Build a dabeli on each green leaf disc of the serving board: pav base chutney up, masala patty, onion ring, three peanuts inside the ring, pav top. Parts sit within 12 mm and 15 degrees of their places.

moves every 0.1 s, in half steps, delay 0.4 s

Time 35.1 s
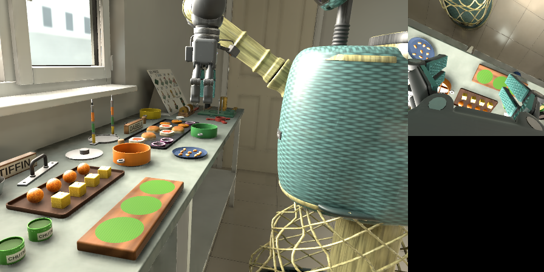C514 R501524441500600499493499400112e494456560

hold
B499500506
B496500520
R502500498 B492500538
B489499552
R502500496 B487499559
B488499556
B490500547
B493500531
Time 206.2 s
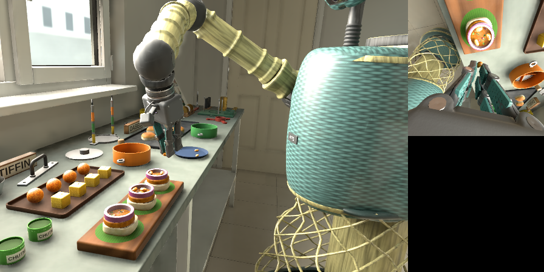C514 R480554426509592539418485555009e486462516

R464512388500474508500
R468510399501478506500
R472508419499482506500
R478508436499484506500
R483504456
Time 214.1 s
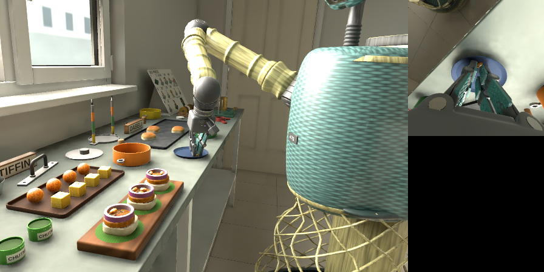C514 R497575502488594533406500466009e491470591

R485454432500514498500e487478434
R481472414502518498500
R478488399500520498500
R474500386501524496500
R472500378499528496500
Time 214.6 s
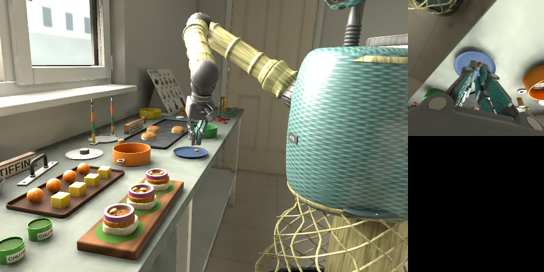C514 R495561493490593534404501472009e492463582

R471502372499530496500
R473500372498532498500e477520383
R473502372498532498500
R471502374498532498500
R471502372498532498500
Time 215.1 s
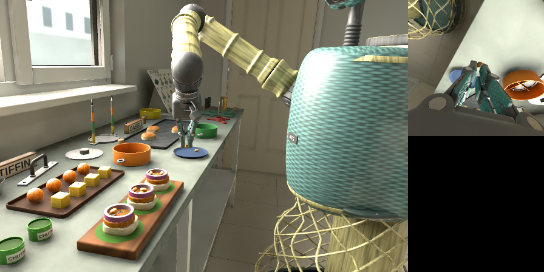C514 R488558463502593536400505494009e485462551

R471500372496532497500
R471502372496532497500
R471502374496532497500
R471502372496530497500
R471500374496528497500
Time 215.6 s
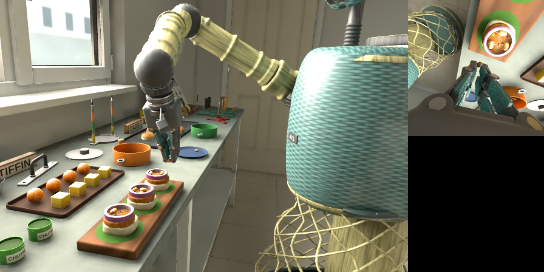C514 R480558429516593534403508524009e482469520

R473502382498526498500
R475502393498524500500
R480502410496518501500
R484500431498514502500
R487500452498510500500
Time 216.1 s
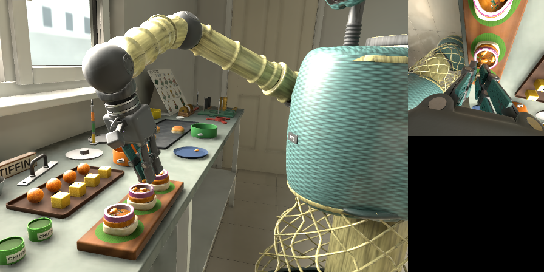C514 R473558398527592527413512548009e484479496

R492502470498506500500
R495502487
R496498497
R500498500
hold
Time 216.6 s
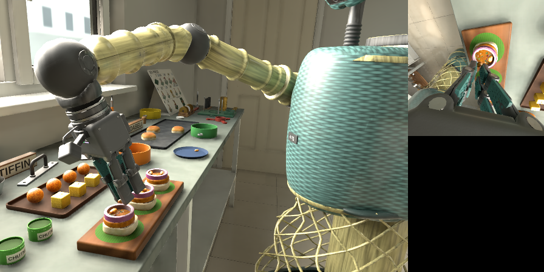C514 R468558375533592521422514561009e490489475

hold
hold
R500506500
R502512500
R502516500
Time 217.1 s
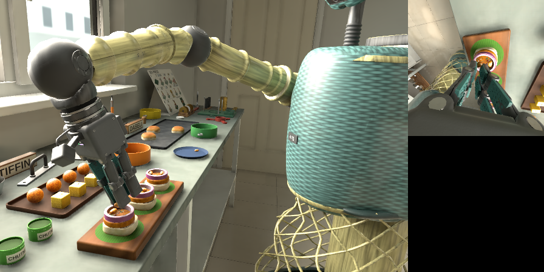C514 R467558374533592520422514561009e491490473

R500512500
R500506500
R500504500500500500506
hold
hold
hold
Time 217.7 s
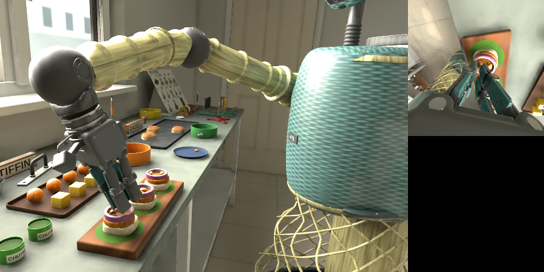C514 R468561374533592520422514561009e490492473

hold
hold
R502484509
R504472519500502500500
R509476537500504502500
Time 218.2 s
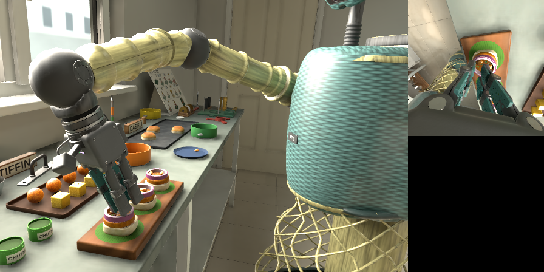C514 R467562374533592520422514561015e490492473

R513490556502506502500
R518498581502508500500
R522500602502510500500e472450607
R526500620502512500500
R529500628504514503500
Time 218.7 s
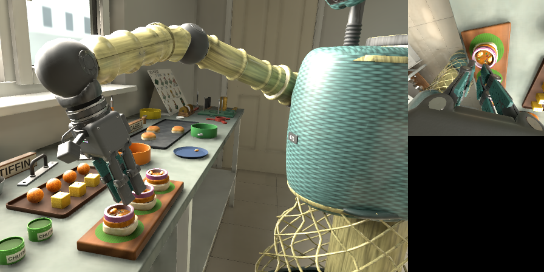C514 R469558379532593519423513563015e487485482

R528502630504514503500
R530502633504516501500
R530502633504516501500
R530502633504516501500
R530506631504516501500
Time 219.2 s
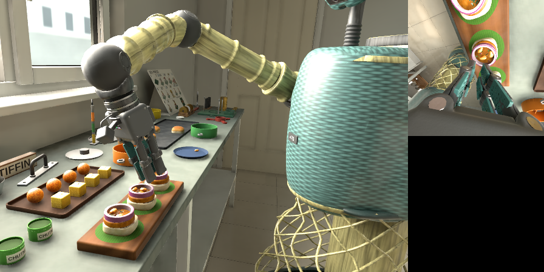C514 R475558405532593518429511570015e482474508

R530512631506516501500
R530516631506516501500
R528518630504516501500
R528518632504516501500
R530518633506516501500
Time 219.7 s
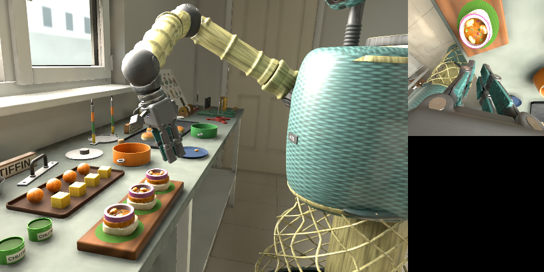C514 R483559441532593515440508580015e483464543

R530518631506516501500
R531518629506514501500
R526518622504512501500
R524516611504512501500
R521514594504510501500
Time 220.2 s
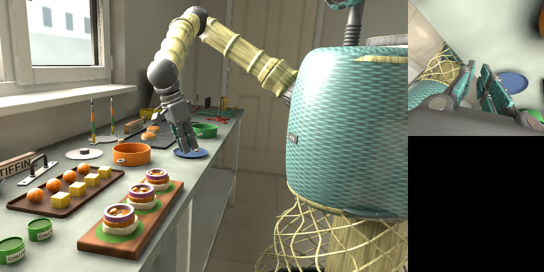C514 R492564476533593513453504588015e491461576

R517510575504506501500
R512508551504504499500
R506504532
R503502515502502500500
hold
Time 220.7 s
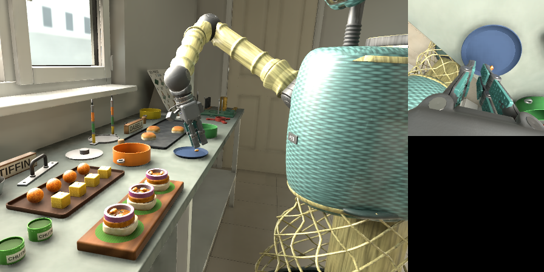C514 R499569507533594511464502593015e504463605

R500500500
hold
R500500500
hold
hold
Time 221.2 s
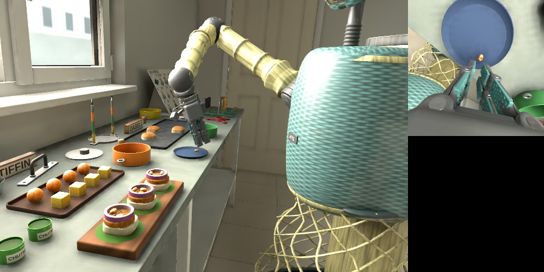C514 R501570515534593512466500594015e509465613

hold
R498510500
R496522501
R498524502
R500520500e490514500
R500514498
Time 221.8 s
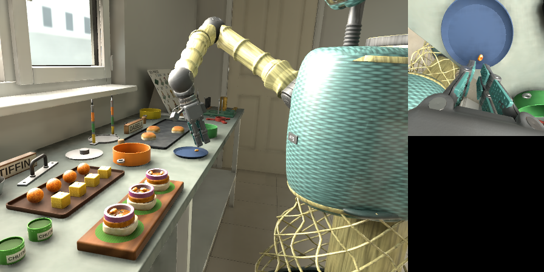C514 R501571515534593512466500594015e509465612

hold
R500502500
R500502500500500500492
hold
hold
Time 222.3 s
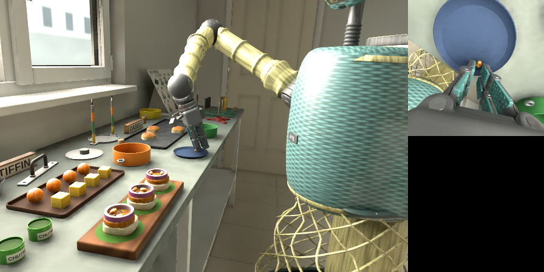C514 R500575515534593512466500594015e506467612

hold
hold
R500500500500500500497
hold
hold
R501484496
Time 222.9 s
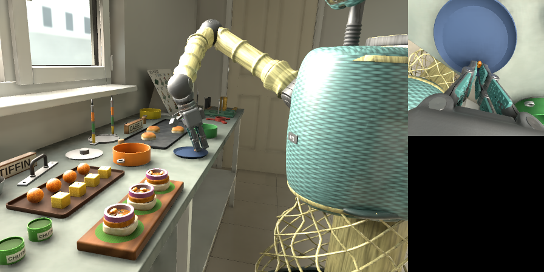C514 R500576515534593512466500594008e506468612

R500464492
R496452479502502500500
R492450462502506500500
R487462442502510500500
R486478430504512501500
